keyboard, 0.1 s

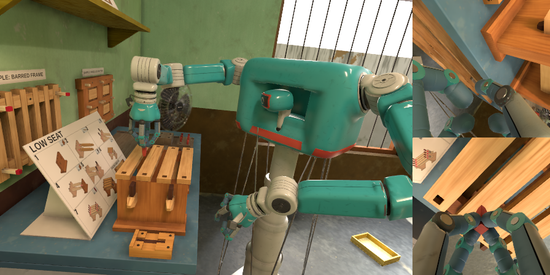R -162 254 678, -1 100 4, 100 1 2, 6, tips 0 -10 122, 10 0 122, 0 9 122, -9 0 122. L 78 426 575, -61 68 40, -79 -52 -32, 6, tips 0 0 123, 19 0 91, 0 -19 91, -19 0 91. Base. Camera 505, 3 31 95, 99 -10 0

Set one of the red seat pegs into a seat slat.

R> d3 f5 s13 x6 L> x1
